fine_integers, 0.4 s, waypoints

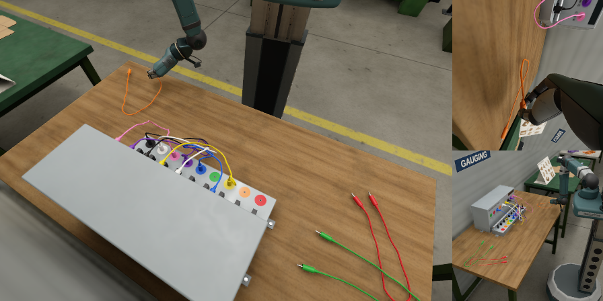R 328 -418 880, -10 -82 -56, 99 -12 0, 1, tips 15 35 124, 16 58 125, 7 44 64. Camera 929 135 1447, -51 -20 -83, -35 94 -1
32774,-41832,88016,17389,15476,-9264,113,1531,3498,12380,1587,5802,12477,650,4419,6351

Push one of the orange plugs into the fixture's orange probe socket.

37666,-29312,95773,19077,15932,-4782,0,1708,4682,11993,1754,4678,12062,642,4412,6311
